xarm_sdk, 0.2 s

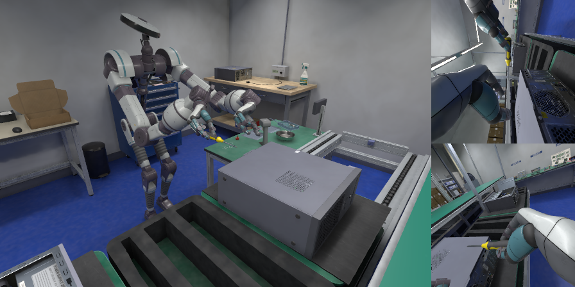R 892 -203 1100, 79 -1 -62, -1 -100 0, 7, tips 22 39 153, 24 77 155, 9 56 78. L 1015 -58 1106, 83 -30 -48, 15 93 -32, 24, tips 21 -27 153, 22 -89 155, 9 -54 93. Base. Camera 1596 -871 1496, -64 65 -41, 71 70 -1
right.set_servo_cartesian([892.4, -203.3, 1100.1, 179.9, -51.8, -0.3])
right.set_gripper_position(53)
right.move_thumb(22.3, 38.6, 153.0)
right.move_index(24.1, 76.8, 154.6)
right.move_middle(9.0, 56.0, 78.4)
left.set_servo_cartesian([1015.5, -58.4, 1105.9, -145.9, 54.7, -160.2])
left.set_gripper_position(171)
left.move_thumb(21.3, -27.3, 153.3)
left.move_index(22.0, -88.8, 154.7)
left.move_middle(8.7, -54.4, 92.9)
base.move(0.0, 0.0, 0.0)

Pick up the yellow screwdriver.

right.set_servo_cartesian([889.7, -202.8, 1102.7, 179.9, -52.0, -0.2])
right.set_gripper_position(0)
right.move_thumb(24.6, 59.8, 146.6)
right.move_index(27.5, 55.0, 146.6)
right.move_middle(9.0, 56.0, 78.3)
left.set_servo_cartesian([1012.7, -57.8, 1108.6, -145.7, 54.7, -160.0])
left.set_gripper_position(169)
left.move_thumb(21.5, -27.6, 153.4)
left.move_index(21.8, -88.7, 154.7)
left.move_middle(8.6, -54.0, 92.7)
base.move(32.3, 1.7, -0.1)
